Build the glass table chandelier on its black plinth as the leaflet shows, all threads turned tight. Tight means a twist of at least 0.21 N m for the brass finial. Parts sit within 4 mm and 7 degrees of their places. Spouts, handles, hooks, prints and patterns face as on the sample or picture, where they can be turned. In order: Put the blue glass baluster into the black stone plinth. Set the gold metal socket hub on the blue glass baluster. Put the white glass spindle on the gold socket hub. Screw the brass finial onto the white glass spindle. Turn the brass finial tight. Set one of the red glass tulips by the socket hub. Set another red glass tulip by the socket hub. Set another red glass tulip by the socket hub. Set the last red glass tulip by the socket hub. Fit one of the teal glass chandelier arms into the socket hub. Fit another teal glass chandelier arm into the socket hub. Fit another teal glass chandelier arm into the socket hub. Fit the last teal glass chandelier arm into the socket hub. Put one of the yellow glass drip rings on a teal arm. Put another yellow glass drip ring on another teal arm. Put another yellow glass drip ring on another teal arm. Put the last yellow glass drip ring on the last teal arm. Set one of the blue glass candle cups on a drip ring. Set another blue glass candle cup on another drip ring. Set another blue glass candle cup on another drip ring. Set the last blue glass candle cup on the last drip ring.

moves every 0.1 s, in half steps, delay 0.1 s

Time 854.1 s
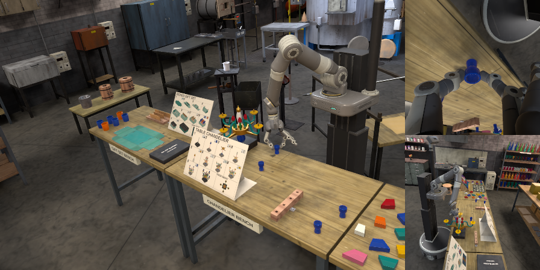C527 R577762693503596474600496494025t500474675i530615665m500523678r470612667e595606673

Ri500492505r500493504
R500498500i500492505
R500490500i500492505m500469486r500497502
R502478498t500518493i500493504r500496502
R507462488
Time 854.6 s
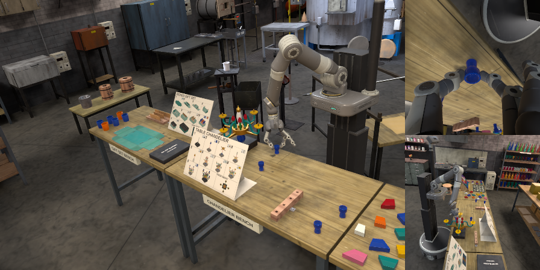C527 R577760693503596474600496494025t500474675i530602673m500523678r470605672e597604673

R511446475t500518494m500470487r500498501
R512428463500498500500i500498501r500498501
R512414453500496500500
R499408448500492500500
R485408447500488498500
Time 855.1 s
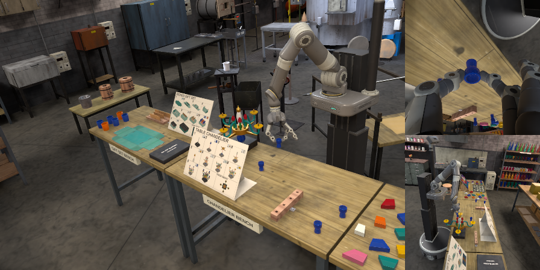C527 R579744685503596474600496496025t500474675i530598675m500523678r470600674e613590672

R463416448500484498500
R444422455500478500500t500517494m500471488r500498501
R431426473500474500500
R426428498500470500500
R432432533500470500500
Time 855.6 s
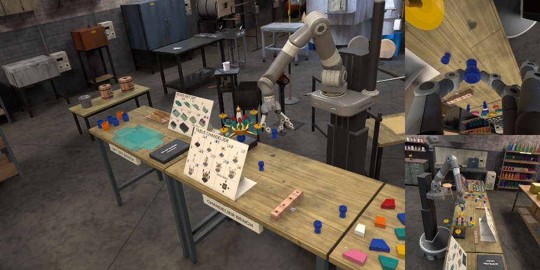C527 R568720673507597475599496513025t500474675i530598675m500523678r470599675e628581672

R443436563500472500500
R456444580498476500500
R464452586498478500500
R470466582500480498500
R475482569500484498500r500499500
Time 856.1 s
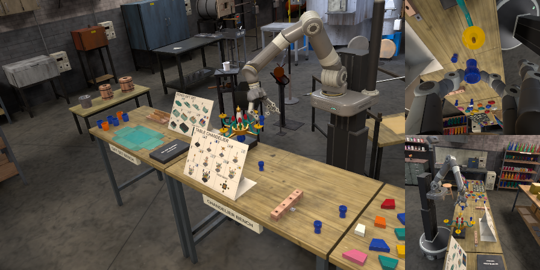C527 R554704689513596477592496538025t500474675i530598676m500523678r470598675e623581680

R486504541
R497518514500498500500r500499500
R500514500r500498501
hold
hold
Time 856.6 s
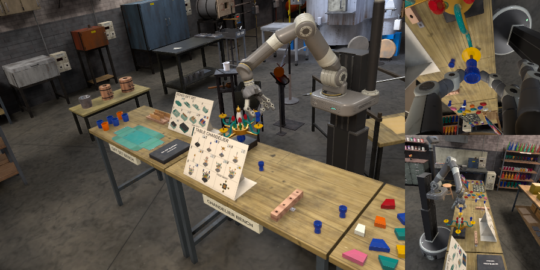C527 R551704699516596478589495545025t500474675i530598676m500523678r470596676e616584683

hold
hold
R500504498
R502508500502500500500
R502510500
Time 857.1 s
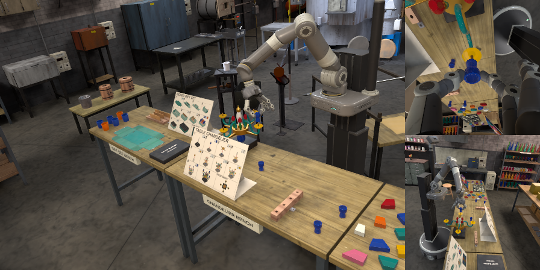C527 R551705699516596479589495545025t500474675i530598676m500523678r470595676e616584682

R502510500502500500500
R500510500
R500510500
R500510500
R500510500
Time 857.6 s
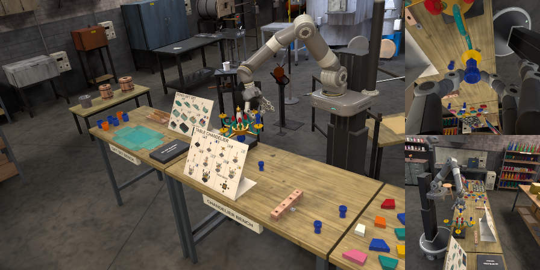C527 R551708699516597480589495545025t500474675i530598676m500523678r470595676e615585681

R500510500
R500510500
R500510500
R500510500
R500510498
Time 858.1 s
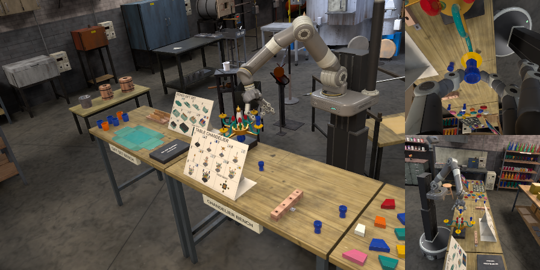C527 R551710699516597480589495545025t500474675i530598676m500523678r470595676e614586681

R498508498
R496506496
R496504494
R496504496
R498502498
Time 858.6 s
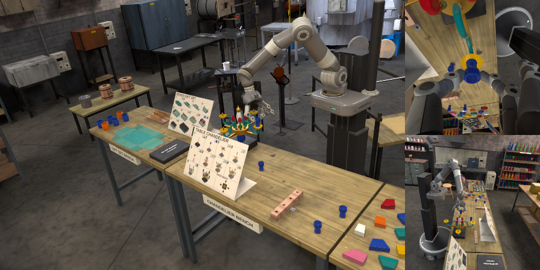C527 R550713698516597480589495545025t500474675i530598676m500523678r470595676e612588680

hold
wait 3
R500502498
hold
hold
Rt500512496m500478491
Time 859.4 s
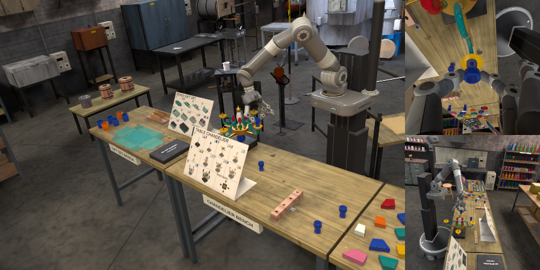C527 R550713698516597480589495545026t500473676i530598676m500523678r470595676e612588680

R500500500t500504499m500492498
R500498500t500499500m500501500
Rt500498500m500502500
R500498498t500497500m500503500
R500494500t500496500m500503500
R500486500t500491500i500513492m500510500r500514492
R500476500t500494500i500516490m500508500r500517491
